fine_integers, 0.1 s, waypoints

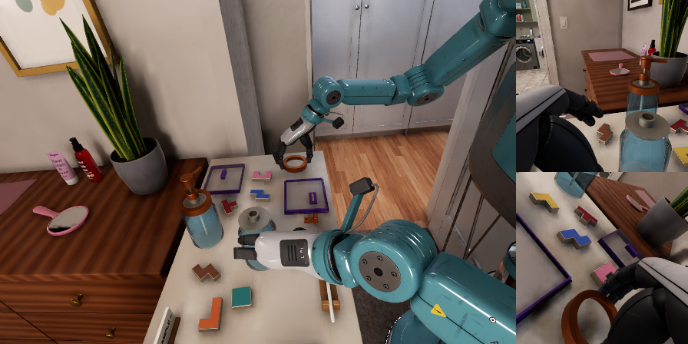R 488 -345 36, 0 0 -100, 100 9 0, 66, tips 15 8 124, 24 89 125, 6 89 125. L 564 39 138, 12 -66 -74, -99 -6 -11, 96, tips 15 12 123, 24 -106 124, 6 -106 125. Camera 544 348 521, 7 -80 -59, -99 1 -14
48826,-34456,3604,21169,23184,17,6614,1526,788,12447,2367,8917,12537,628,8886,12510,56371,3925,13789,18542,-18287,8200,9600,1464,1237,12288,2434,-10560,12379,624,-10626,12515

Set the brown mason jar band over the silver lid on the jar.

49623,-32956,5303,21277,23143,98,5116,1625,2403,12346,2283,8020,12549,630,7989,12416,56788,3572,13228,18485,-17316,8947,9600,1470,1231,12290,2424,-10476,12466,619,-10647,12512
